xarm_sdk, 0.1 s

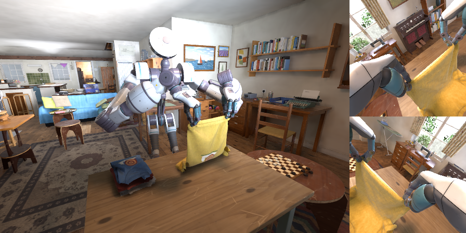R 682 -13 1060, -3 10 -99, 88 48 2, 0, tips 22 55 151, 34 69 154, 6 66 153. L 628 235 1059, 1 -10 -100, -100 9 -2, 0, tips 23 -53 151, 29 -71 154, 5 -66 152. Base. Camera 1388 -336 1308, -92 30 -27, 31 95 -2
right.set_servo_cartesian([681.9, -13.4, 1060.1, 178.6, -5.8, 119.0])
right.set_gripper_position(0)
right.move_thumb(22.0, 55.4, 150.9)
right.move_index(33.9, 69.1, 154.2)
right.move_middle(6.3, 66.4, 152.6)
left.set_servo_cartesian([627.9, 235.1, 1059.0, -179.1, -5.4, -95.0])
left.set_gripper_position(0)
left.move_thumb(22.6, -52.5, 151.1)
left.move_index(29.3, -71.5, 154.2)
left.move_middle(5.3, -65.8, 151.9)
base.move(0.0, 0.0, 0.0)

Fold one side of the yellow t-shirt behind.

right.set_servo_cartesian([681.9, -13.4, 1060.0, 178.6, -5.8, 119.0])
right.move_thumb(25.7, 81.8, 137.5)
right.move_index(29.1, 48.0, 144.9)
right.move_middle(6.8, 58.2, 148.5)
left.set_servo_cartesian([628.6, 236.1, 1059.0, -179.0, -5.4, -95.0])
left.move_thumb(25.7, -81.5, 137.1)
left.move_index(28.9, -48.5, 144.2)
left.move_middle(6.0, -59.5, 148.9)
base.move(0.1, 0.0, 0.0)
